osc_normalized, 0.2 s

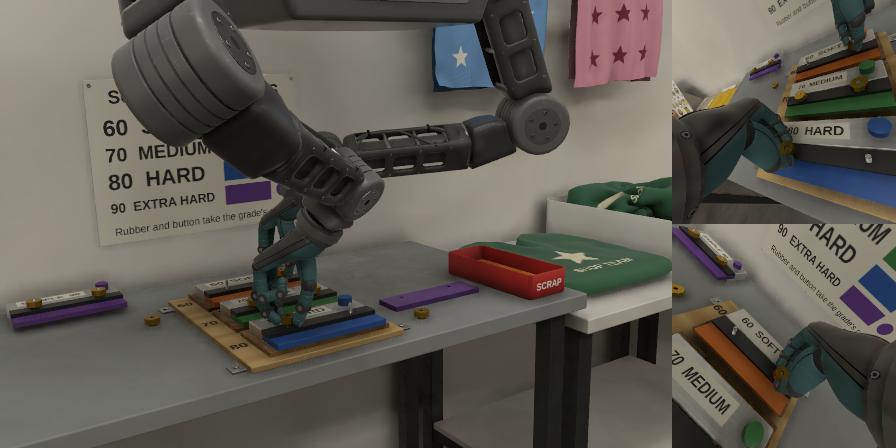R 281 -35 904, -1 0 -100, 98 19 -1, 18, tips 14 30 124, 23 63 125, 6 62 125, -10 43 56. L 59 86 902, 0 0 -100, -86 -51 0, 16, tips 14 -31 124, 24 -63 126, 6 -61 125, -10 -41 61. Base. Camera -773 578 1236, 80 -56 -21, -58 -82 -3

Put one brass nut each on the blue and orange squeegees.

[0.002, 0.002, -0.001, 0.003, 0.005, 0.503, 0.54, -0.010, -0.041, 0.002, 0.000, 0.027, 0.001, 0.000, 0.032, 0.001, 0.000, 0.000, 0.000, 0.007, -0.003, -0.007, 0.001, 0.002, -0.487, 0.98, 0.000, 0.000, 0.000, 0.000, 0.000, 0.000, 0.000, 0.000, 0.000, 0.000, -0.001, -0.015, 0.000, 0.000, 0.000]
